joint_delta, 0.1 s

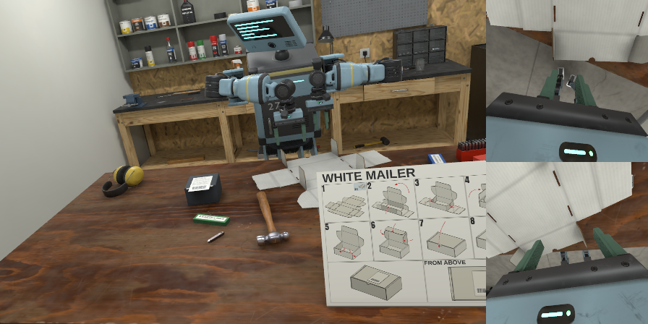R joints 125 15 -101 86 -75 84 -111, 505 -37 130, -1 1 -100, -1 -100 -1, 96. L joints 115 36 -86 130 -91 93 -86, 369 114 124, 14 0 -99, 0 -100 0, 34. Torso joints 453. Base. Camera 1938 -156 633, -93 -6 -37, 0 99 -15

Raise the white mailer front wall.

R501499500501500500502500 L500502500502501500500500 B532485555
